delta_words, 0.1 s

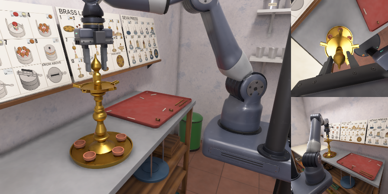R -162 113 660, 0 100 0, 76 0 64, 46. Base. Camera 427, 0 31 95, 100 0 0

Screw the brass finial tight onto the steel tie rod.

R near 1 ccw 29
